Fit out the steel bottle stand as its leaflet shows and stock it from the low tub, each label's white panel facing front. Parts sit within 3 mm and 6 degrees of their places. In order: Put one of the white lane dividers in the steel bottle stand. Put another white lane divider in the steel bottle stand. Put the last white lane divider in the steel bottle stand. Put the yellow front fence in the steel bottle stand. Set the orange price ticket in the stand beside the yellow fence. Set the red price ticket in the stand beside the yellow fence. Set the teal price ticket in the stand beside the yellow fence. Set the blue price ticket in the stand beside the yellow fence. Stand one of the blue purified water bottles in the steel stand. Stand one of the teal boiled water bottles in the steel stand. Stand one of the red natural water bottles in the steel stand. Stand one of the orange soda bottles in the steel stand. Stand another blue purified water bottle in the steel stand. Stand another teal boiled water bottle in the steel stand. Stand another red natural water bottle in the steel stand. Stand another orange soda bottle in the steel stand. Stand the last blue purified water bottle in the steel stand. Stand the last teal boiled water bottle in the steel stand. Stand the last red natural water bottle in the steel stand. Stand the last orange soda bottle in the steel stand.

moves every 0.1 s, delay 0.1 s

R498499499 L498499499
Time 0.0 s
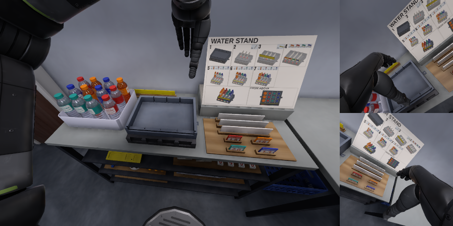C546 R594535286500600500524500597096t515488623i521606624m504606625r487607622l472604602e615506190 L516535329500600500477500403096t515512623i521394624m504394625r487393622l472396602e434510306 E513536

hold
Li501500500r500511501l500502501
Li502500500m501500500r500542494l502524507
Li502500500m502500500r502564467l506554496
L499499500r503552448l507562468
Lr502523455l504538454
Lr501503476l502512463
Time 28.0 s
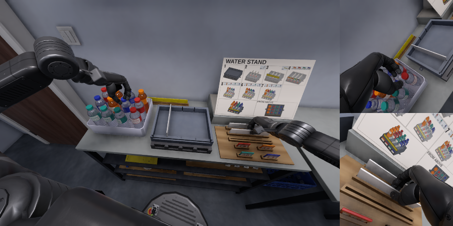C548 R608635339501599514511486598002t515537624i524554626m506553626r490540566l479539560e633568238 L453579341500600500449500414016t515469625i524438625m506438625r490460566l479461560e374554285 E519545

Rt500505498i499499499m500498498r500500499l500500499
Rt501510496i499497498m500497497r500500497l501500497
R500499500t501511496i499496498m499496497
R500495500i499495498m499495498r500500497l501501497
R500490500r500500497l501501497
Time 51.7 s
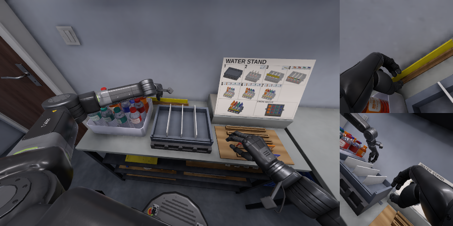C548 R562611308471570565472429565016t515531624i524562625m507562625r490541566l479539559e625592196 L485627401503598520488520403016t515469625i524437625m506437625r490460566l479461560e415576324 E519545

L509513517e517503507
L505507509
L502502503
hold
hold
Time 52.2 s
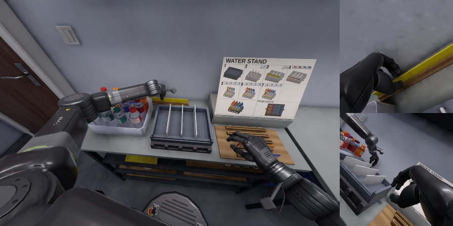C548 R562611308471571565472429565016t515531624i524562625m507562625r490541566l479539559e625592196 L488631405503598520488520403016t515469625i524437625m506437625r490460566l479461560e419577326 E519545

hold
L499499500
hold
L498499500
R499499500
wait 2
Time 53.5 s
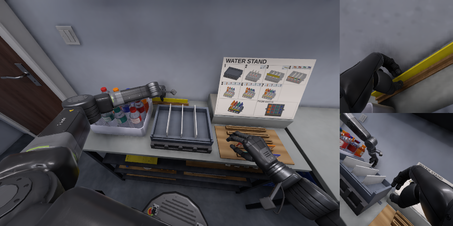C548 R562611308471571565472429565016t515531624i524562625m507562625r490541566l479539559e625592196 L488637408502598521487521403016t515469625i524437625m506437625r490460566l479461560e422580326 E519545

hold
hold
Lt500496500i500502500m500503500
Lt500494500i500504500m500505500
Lt500494500i500504500m500505500
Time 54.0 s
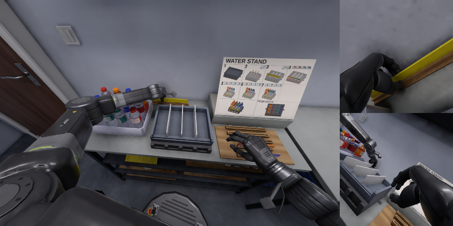C548 R562611308471571565472429565016t515531624i524562625m507562625r490541566l479539559e625592196 L488638409502598521488521403012t515466625i524439625m506440626r490460566l479461560e423580326 E519545

Lt500495500i500504500m500505500
Lt500495500i500505500m500505500
Lt500495500m500505500
Lt500499499i500505500m500501499
Lt500497499i500501500m500502499
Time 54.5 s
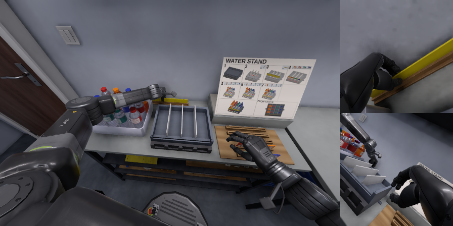C548 R562611308471571565472429565016t515531624i524562625m507562625r490541566l479539559e625592196 L488638409502598521488521403002t515462625i524445626m506445626r490460566l479461560e423580326 E519545

Lt501491497i499502499m500504498r500500499l500500499
Lt501485495i498504498m500506497r500500497l501500497
L500498499t502483494i498507497m500508496
L500494499r500500497l501499497
L499490500r500500497l501500497
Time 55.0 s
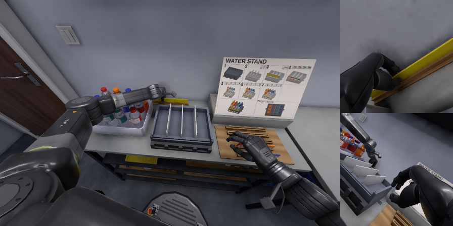C548 R562611308471571565472429565016t515531624i524562625m507562625r490541566l479539559e625592196 L488638408502598521487521403000t515460624i523445625m507445626r490460563l479461557e423580326 E519545

L499487500r500500497
L499486500r500500497l500500498
L500480500
L500473500r500499497l500500498
L500462499e495481503
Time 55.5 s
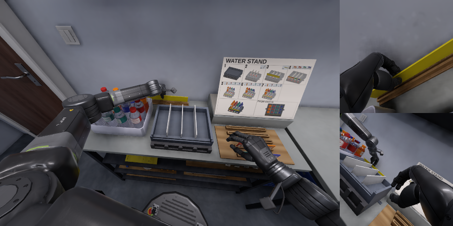C548 R562611308471571565472429565016t515531624i524562625m507562625r490541566l479539559e625592196 L488629409502598521488521403000t515460624i523445625m507446625r490460559l479460554e421577326 E519545

L500453499l500499498
L500446499r499499498
L499444499499500500500
L499441499
L501443496r500498499l500499499e500475503
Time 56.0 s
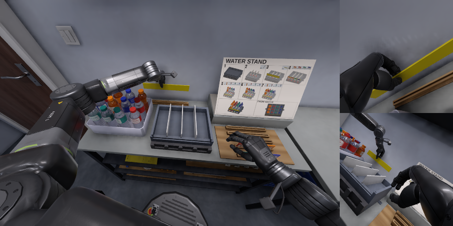C548 R562611308471571565472429565016t515531624i524562625m507562625r490541566l479539559e625592196 L488601408502598521488521403000t515460624i523445625m507446625r490459557l478459552e419566328 E519545

L504450484e497477501
L507460470499500500500e492481498
L509479456498500499500
L511493449498500499500
L512503444497500500500
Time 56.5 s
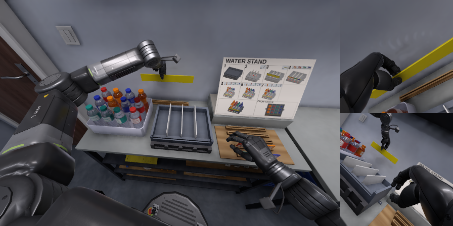C548 R562611308471571565472429565016t515531624i524562625m507562625r490541566l479539559e625592196 L492588390503598519488519403000t515460624i523445625m507446625r490457556l478458551e415559327 E519545

L512505444497499500500
L513507444497499499500e498501499
L513507443497500499500e501500500
L512506444497500499500e506500502
L512506444496500500500
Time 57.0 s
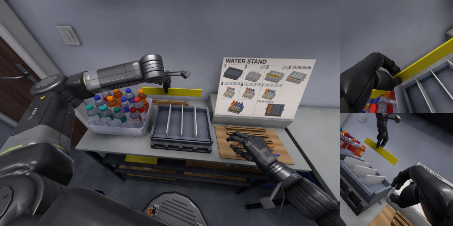C548 R562611308471571565471429565016t515531624i524562625m507562625r490541566l479539559e625592196 L498591362504599515489516402000t515460624i523445625m507446625r490457556l478458551e414559326 E519545

L513506444496499500500
L514506444
L513506444497500499500e523501508
L513507445497500499500e526489509
L512509448497500499500e529478509
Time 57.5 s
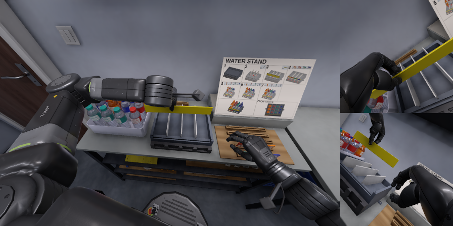C548 R562612309471571565471429565016t515531624i524562625m507562625r490541566l479539559e625593196 L504594334505599511489512401000t515460624i523445625m507446625r490457556l478458551e424559330 E519545

L511515453497500500500e530475509
L507525471497500500500e521481505
L504533489e512496502
L500534500e504509500
L499529503
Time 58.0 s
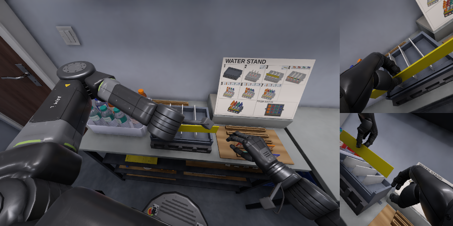C548 R562612309471571565472429565016t515531624i524562625m507562625r490541566l479539559e625593196 L507607324505600509489509401000t515460624i523445625m507446625r490457556l478458551e433554333 E519545

L499521503
L499515502
L499508501
hold
hold
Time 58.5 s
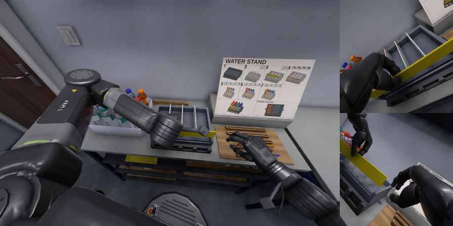C548 R562612309471571565472429565016t515531624i524562625m507562625r490541566l479539559e625593196 L507614325505600508489509401000t515460624i523445625m507446625r490457556l478458551e432558332 E519545

R499500500 L500499500
hold
L500501500
L499505500501501501500
L499508501502502501500
L499509501502502501500
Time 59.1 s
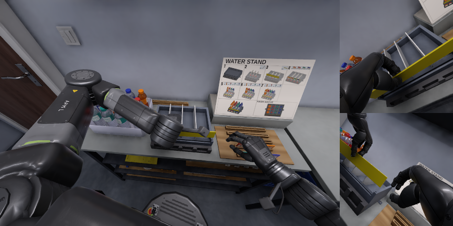C548 R562612309471571565472429565016t515531624i524562625m507562625r490541566l479539559e625593196 L507615325504599509488510401000t515460624i523445625m507446625r490457556l478458551e433559333 E519545

L500507501502502501500
hold
hold
hold
L498500500
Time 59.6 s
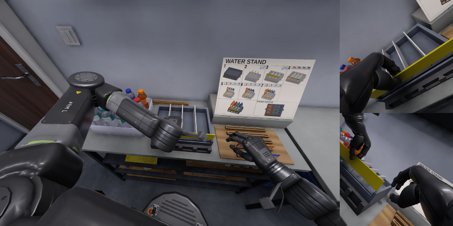C548 R562612309471571565472429565016t515531624i524562625m507562625r490541566l479539559e625593196 L507618326503599511486512402000t515460624i523445625m507446625r490457556l478458551e433561333 E519545

L498501501499500499500
L498503501
L499503501500500499500
L499504500
L500503500
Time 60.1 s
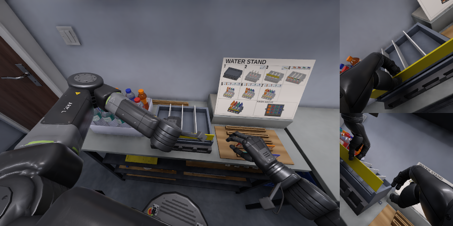C548 R562612309471571565472429565016t515531624i524562625m507562625r490541566l479539559e625593196 L507620326504599511486511402000t515460624i523445625m507446625r490457556l478458551e432562332 E519545

L501502499
L502500499
L501501499
L500502500
L499503500e501498500
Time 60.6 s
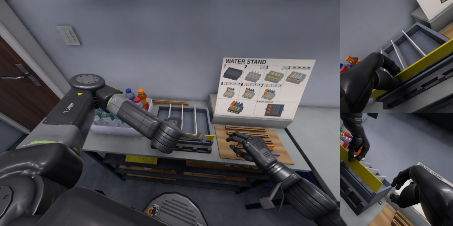C548 R562612309471571565471429565016t515531624i524562625m507562625r490541566l479539559e625593196 L507621326504599511486511402000t515460624i523445625m507446625r490457556l478458551e433563332 E519545

L499502501
hold
hold
L499499500
hold
hold
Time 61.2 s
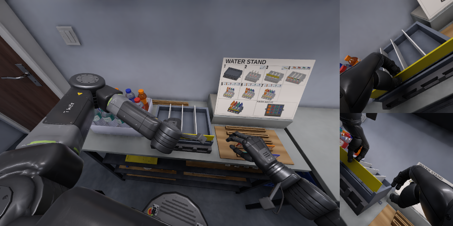C548 R562612309471571565472429565016t515531624i524562625m507562625r490541566l479539559e625593196 L507621326504599511486511402000t515460624i523445625m507446625r490457556l478458551e433562332 E519545

L498500500
L497501500499500501500
L498502500
L499502500
L500503500
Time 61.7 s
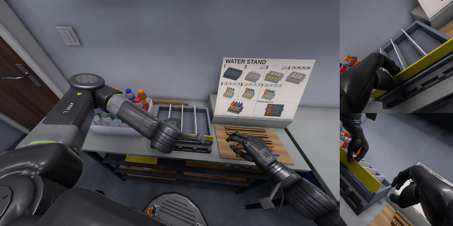C548 R562612309471571565472429565016t515531624i524562625m507562625r490541566l479539559e625593196 L507622326503599510486510402000t516460624i523445625m507446625r490457556l478458551e433562332 E519545

L502504500t500485494m499507497
L502504500
L501504500
L498504500
L497503500
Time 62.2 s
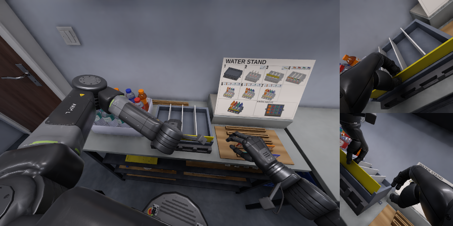C548 R562612309471571565472429565016t515531624i524562625m507562625r490541566l479539559e625593196 L508624326503599510486510402000t515460624i523445625m507446625r490457556l478458551e434564332 E519545

L497503500
L498503500
L500504500
L502504499
L502504500
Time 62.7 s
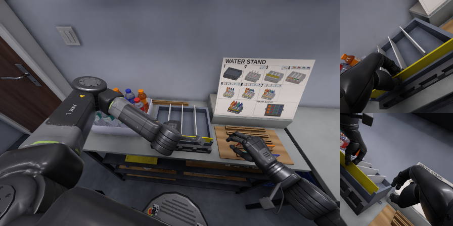C548 R562612309471571565472429565016t515531624i524562625m507562625r490541566l479539559e625593196 L507626326503599510486510402000t515460624i523445625m507446625r490457556l478458551e434565332 E519545

L501503500
L499502500
hold
hold
hold
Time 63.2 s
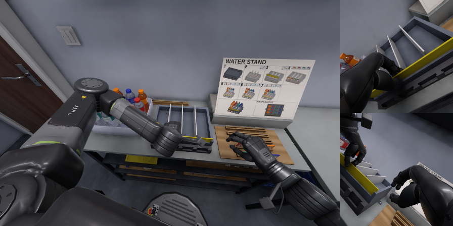C548 R562612309471571565472429565016t515531624i524562625m507562625r490541566l479539559e625593196 L507627326503599510486510402000t515460624i524445625m506445625r490457556l478458551e434566332 E519545

Lt501489496i499505498m499505498
Lt500496499i500502499m500502499
L499501500t500501500i500499500m500499500
Lt500501500i500499500m500499500
Lt500502500i500498500m500498500
L499500500t500502500i500498500m500498500
Lt500506500i500494500m500494500r500501501l500501501
Li500495500m500495500r500501502
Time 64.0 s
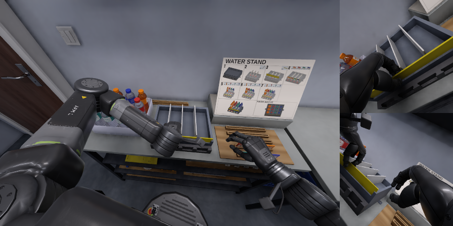C548 R562612309471571565472429565016t515531624i524562625m507562625r490541566l479539559e625593196 L507628326503599510486510402007t515463625i524441625m507442626r490457556l478459551e433566332 E519545

Li500497500r500502506l501502505
Lr500501504l501501504
R503500500499501499500 L499498500r500503504
R519504503493506497500 L499490500r500502503l500500502
R537509506486511495500 L499481500r500501503
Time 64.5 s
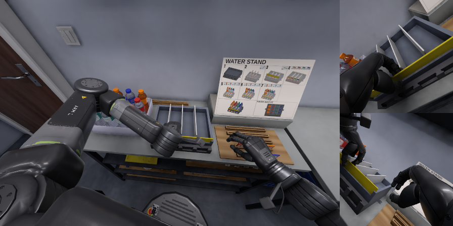C548 R565613309474573563472432568016t515531624i524562625m507562625r490541566l479539559e626591196 L507626326503599510486510402014t515467624i524438625m507438626r490461562l478460556e433565332 E519545

R549512509482515494500 L497470502r500500502l500500502e496480501
R551513509482516494500 L493464504500502500500e487474499
R552513509481516495500 L482460512499507501500r500499502l500500502
R551512509481515496500 L471463518497511501500
R550512509481515498500 L462467524496513501500
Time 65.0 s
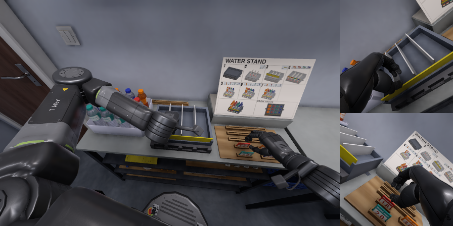C548 R591620312495591541489459591016t515531624i524562625m507562625r490541566l479539559e632577201 L501609330503600508478509403014t515467624i524438625m507438626r490460565l478461558e420553329 E519545

R549513509481516498500 L459470525496514501500t500501500l501500501
R546512509483515499500 L458472523497515502500
R542511508485512500500 L457472520497515502500
R536510506490508501500 L456471515497514502500
R532508504 L455471512497512502500
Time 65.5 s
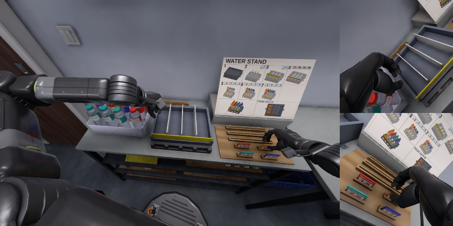C548 R615627315501599515510485598016t515531624i524562625m507562625r490541566l479539559e633578208 L480595340501600501455502411015t515468625i524438625m507438626r490460566l479461559e389549308 E519545

R525506503 L456472506
R520504502 L457474502499503501500
R511502501 L461477500
L465480499
L471483499500500500500
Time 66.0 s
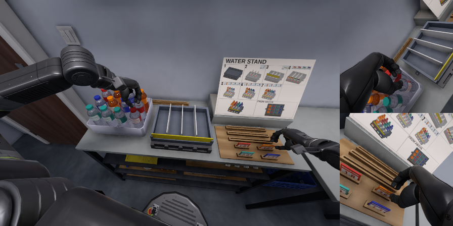C548 R623629316501599514511486598016t515531624i524562625m507562625r490541566l479539559e633578208 L458582342500600500449500414015t515468625i524438625m507438626r490460566l479461559e376552290 E519545

L476486499
L487492500
hold
L500499501
hold
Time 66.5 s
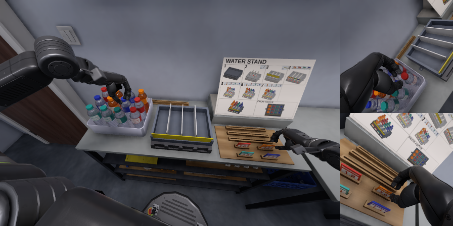C548 R623629316501599514511486598016t515531624i524562625m507562625r490541566l479539559e633578208 L453579341500600500449500414015t515468625i524438625m507438626r490460566l479461559e374553285 E519545

hold
hold
hold
L501500500
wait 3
R500507502
R501515503
